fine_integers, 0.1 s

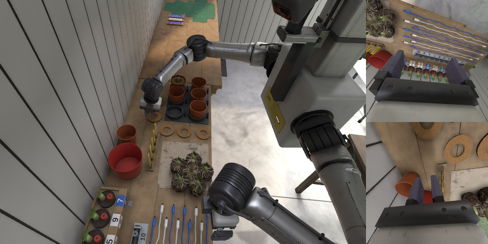R 615 -133 147, 13 -2 -99, -99 10 -13, 20. L 386 428 376, 0 0 -100, 0 100 0, 94. Base. Camera 512 605 956, -6 -65 -76, -100 2 6
61536,-13347,14724,-20500,22634,-1489,1985,38610,42770,37588,9,-31409,-23,9400,0,0,0

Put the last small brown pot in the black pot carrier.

65176,-9019,14123,-20444,22591,-1551,1985,38604,42779,37593,4,-31414,-6,9400,1,-5,4
